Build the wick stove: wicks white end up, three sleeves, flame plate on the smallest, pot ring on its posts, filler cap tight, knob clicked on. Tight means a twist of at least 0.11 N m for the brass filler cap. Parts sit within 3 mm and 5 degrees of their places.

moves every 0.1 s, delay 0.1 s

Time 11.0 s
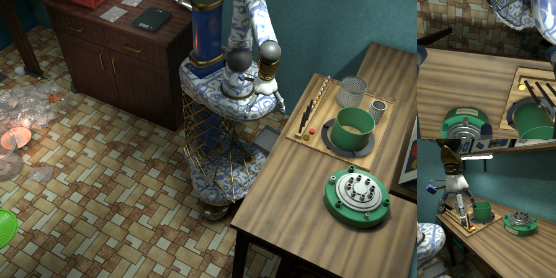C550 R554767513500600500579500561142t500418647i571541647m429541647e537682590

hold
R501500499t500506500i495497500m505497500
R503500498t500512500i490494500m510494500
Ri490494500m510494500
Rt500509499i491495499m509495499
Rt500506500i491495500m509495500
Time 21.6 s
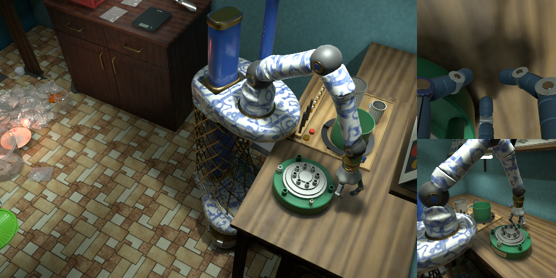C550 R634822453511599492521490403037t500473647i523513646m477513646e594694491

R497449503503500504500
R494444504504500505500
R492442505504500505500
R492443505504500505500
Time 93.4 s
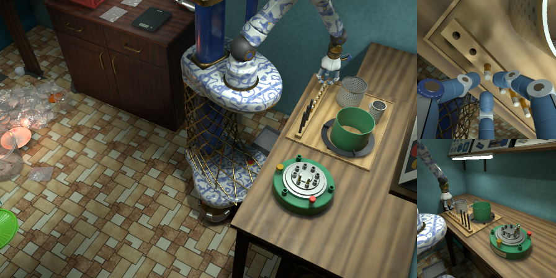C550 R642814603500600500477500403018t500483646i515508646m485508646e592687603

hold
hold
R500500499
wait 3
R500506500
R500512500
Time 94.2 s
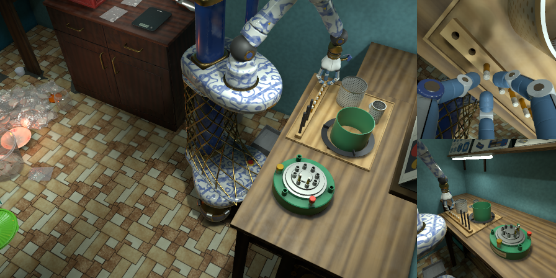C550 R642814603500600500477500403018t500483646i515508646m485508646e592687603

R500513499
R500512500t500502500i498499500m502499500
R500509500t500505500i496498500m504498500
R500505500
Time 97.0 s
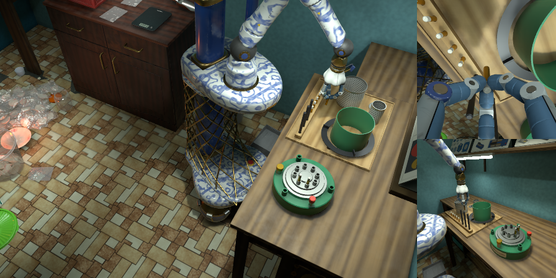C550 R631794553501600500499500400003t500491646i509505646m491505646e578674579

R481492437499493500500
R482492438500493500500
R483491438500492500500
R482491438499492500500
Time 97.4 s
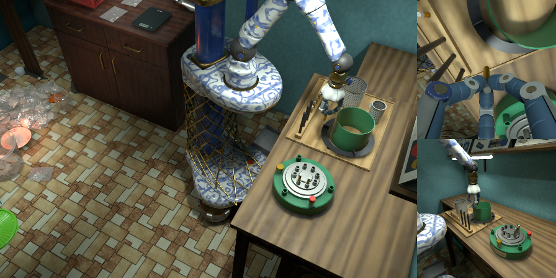C550 R623790527500600501510501401003t500491646i509505646m491505646e576675569

R482491438499493500500
R482490438499493500500
R482491438499493500500
R482493437499493500500
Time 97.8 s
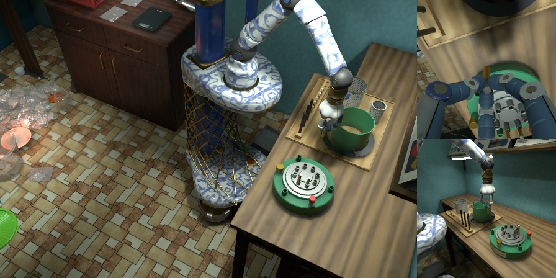C550 R616786500501600501521501402003t500491646i509505646m491505646e576678557

R482495437499493500500
R482498438499493500500
R482500439499493500500
R484506444499493500500
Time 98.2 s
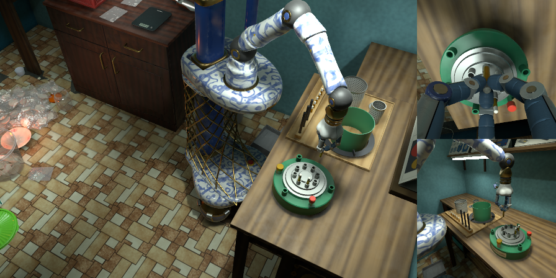C550 R608785473500600501532501405003t500491646i509505646m491505646e577685542

R487512453499494500500
R492515470
R496516485e504514489
R499510495
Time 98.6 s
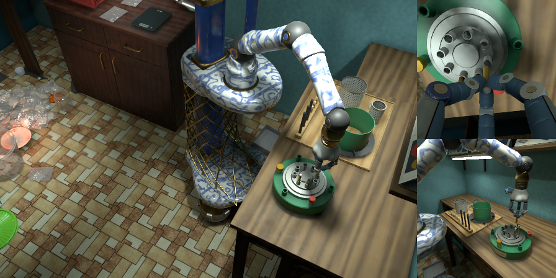C550 R603790456500600501538501407003t500491646i509505646m491505646e576696527

hold
hold
hold
hold
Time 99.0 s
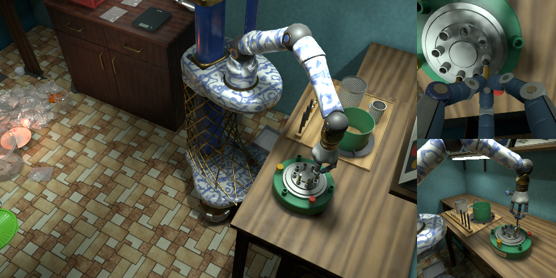C550 R603791456500600500538500407003t500491646i509505646m491505646e577698526

hold
R501505501500500499500
R501510502499500498500
R500514502
R500516501
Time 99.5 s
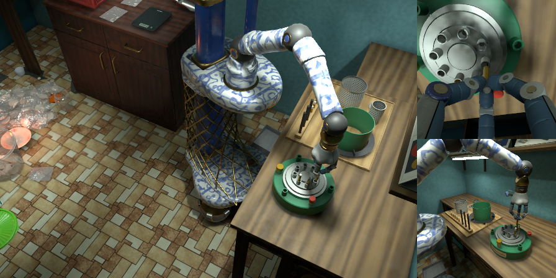C550 R603794456502600499538499407003t500491646i509505646m491505646e577698526

R500517500
R500515500
R500509500
R500503500
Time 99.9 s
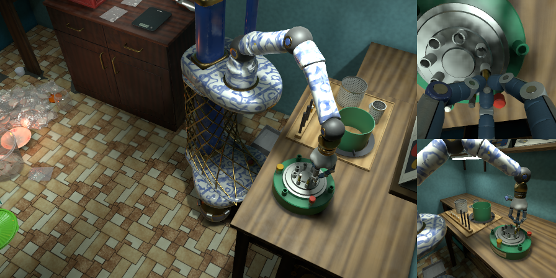C550 R603800456502600499538499407003t500491646i509505646m491505646e578700525

hold
hold
Rt500508496i489494493m510493494
Rt500503499i496498498m504498498
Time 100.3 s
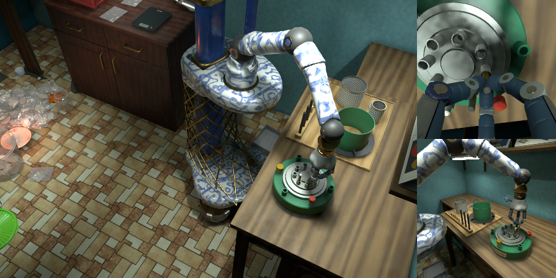C550 R603801456502600499538499407003t500491646i509505646m491505646e578701525

Rt500499500i501500500m499500500
Rt500499500i501501500m499501500
Rt500498500i501501500m499501500
Ri501501500m499501500
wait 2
R500498500t500498500i502501500m498501500
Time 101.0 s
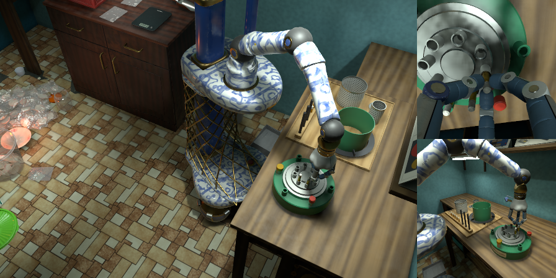C550 R603801456502600499538499407009t500488646i511506646m489506646e578701525

R500490500t500495500i503502500m497502500
R500480503i503502500m497502500
R503473516500498500500
R508472533501495500500
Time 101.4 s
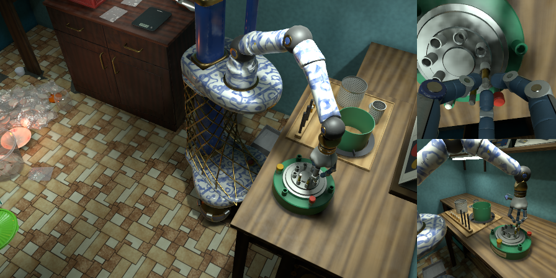C550 R603797456502600499538498407015t500484646i513508646m487508646e577699526

R512479549501492501500i501501500m499500500
R515488559500490501500
R516496563500490501500
R516500565501489501500
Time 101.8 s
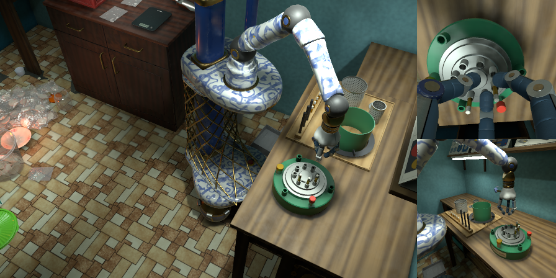C550 R608788475502600499547498412017t500483646i515509646m485508646e576686540

R517503565501489500500
R516505564501490500500t500499500
R516507564501490501500
R516508564501489501500
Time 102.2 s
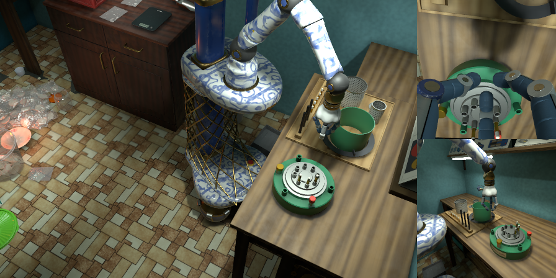C550 R615789502502600499560498420018t500483646i515509646m485508646e573677554

R517508564501489501500
R516508564501489501500
R516508563501490500500
R516509563501490500500
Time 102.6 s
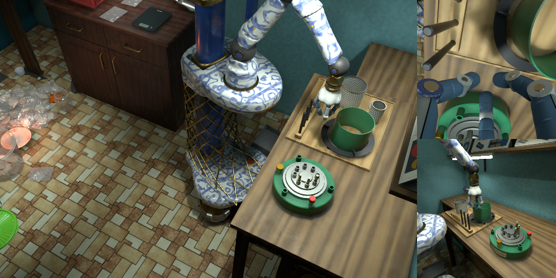C550 R621793529501600499572499431018t500482646i515509646m485508646e573674565

R516510563501489500500
R516511563501489500500
R516512563501490500500e513504523
R516513563501490500500
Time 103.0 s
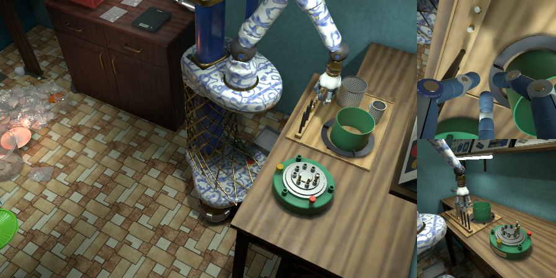C550 R628797556501600499582499443018t500482646i515509646m485508646e575674573

R516515562500489500500
R515518560500489500500
R513521553501491500500
R511524543501493500500
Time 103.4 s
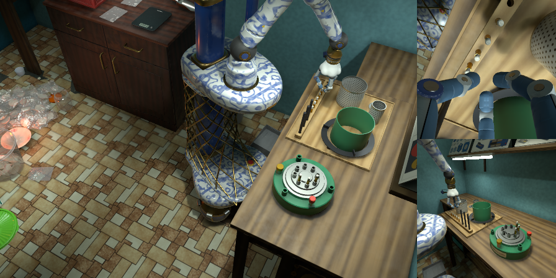C550 R635804582500600499590500456018t500482646i515509646m485508646e583678584

R508523527501496499500
R504520513501498499500
R501511504
hold
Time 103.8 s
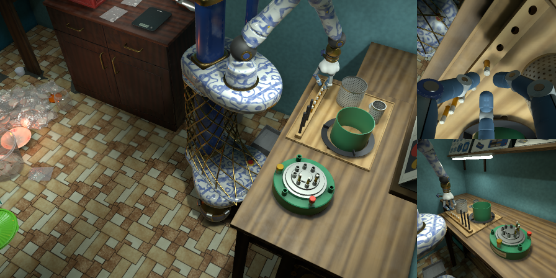C550 R638813595500600499593500463018t500482646i515509646m485508646e591684590

hold
hold
hold
R500506500
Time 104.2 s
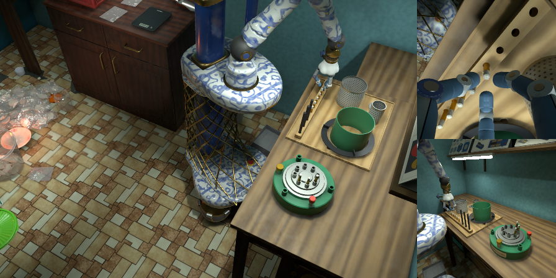C550 R638814596500600500593500463018t500482646i515509646m485508646e592684590

R500513500
R500515500
R500513500t500502500i498499500m501499500
R500509500t500504500i497498500m503498500
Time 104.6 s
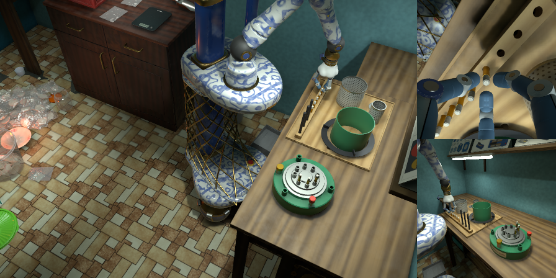C550 R638818596500600500593500463018t500482646i515509646m485508646e594687590

R500505500i496498500
R500502500t500504500i496498500m503498500
Rt500504500i496498500m504498500
Rt500504500i496497500
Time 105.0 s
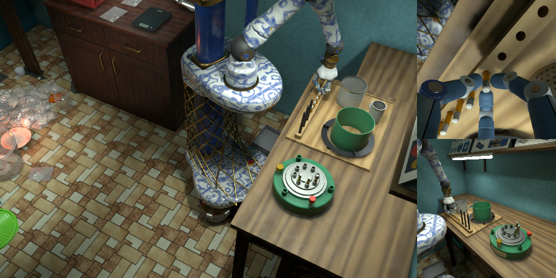C550 R638821596500600500593500463011t500486646i512507646m488507646e596688590

Rt500504500i496497500m504498500
Rt500499500i499499500m501500500
Rt500504497i494496496m507496496
Rt500509495i488493492m512493492
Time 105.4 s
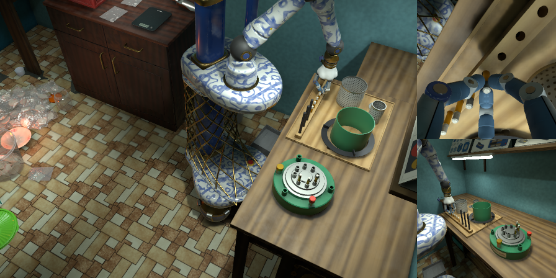C550 R638821596500600500593500463006t500489647i509506647m490506647e596688590

Rt500513493i484491489m516491490
R500499500i485492490m515492491
R500494500
R500489500m514492491
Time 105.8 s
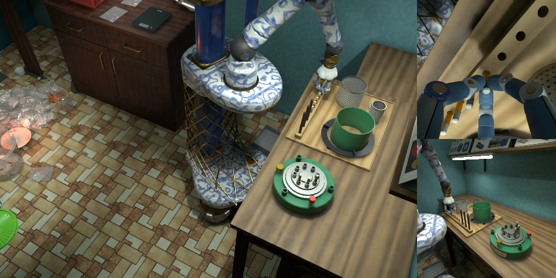C550 R638821596500600500593500463003t500490646i508505646m491504646e596688590

R499485499
R499480499
R498469494500501500500
R496459487500503500500
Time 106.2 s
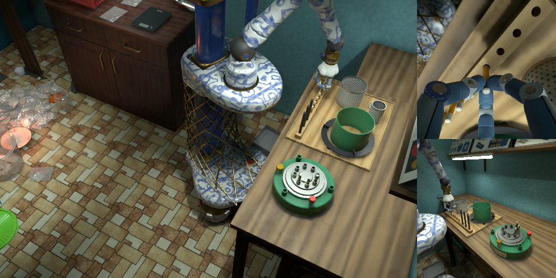C550 R638815595500600500593500463003t500490646i508505646m491504646e592684590

R490458472500504500500
R485464458500505501500
R481473449500506501500
R479481445500506501500
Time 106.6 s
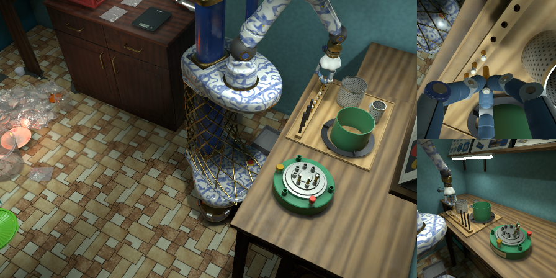C550 R634798585501600500591499458003t500490646i508505646m491504646e579675584

R477486444499505501500
R476489443499505501500
R475492443499506500500
R475493442499506500500
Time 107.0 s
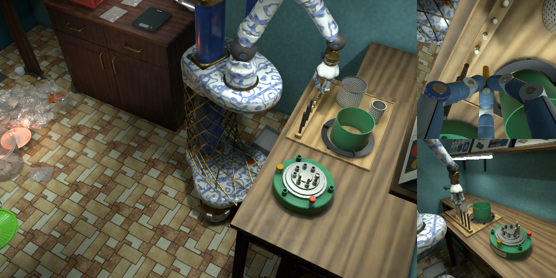C550 R625792562501600500587500451003t500490646i508505646m491504646e569671576

R475493443500506501500
R476492443500506501500
R476493442499506501500
R476493442499505500500
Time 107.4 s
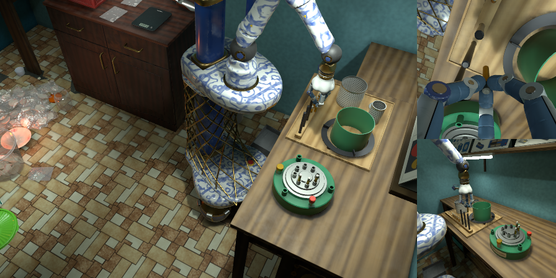C550 R615788538501600501583500444003t500490646i508505646m491504646e564670570

R477493443499505500500
R477493443499506500500
R476494443499506501500
R476495443499506501500
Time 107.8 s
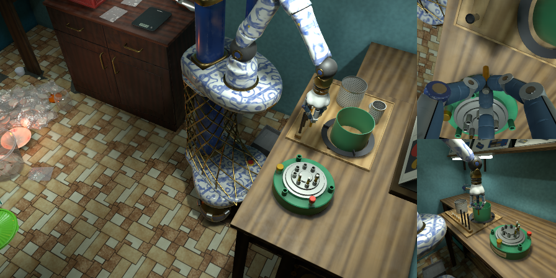C550 R605785513501600500578499437003t500490646i508505646m491504646e564671562

R476496443499506500500e508511476
R477497443499505500500
R477500443499505500500
R477503444499505500500
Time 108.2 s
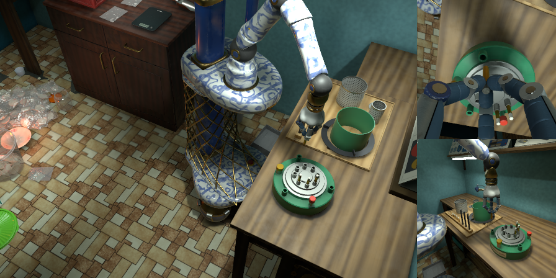C550 R594784486501600500572500430003t500490646i508505646m491504646e568678547

R479509451499505500500
R484515461499504500500
R491517475
R496516488499501500500
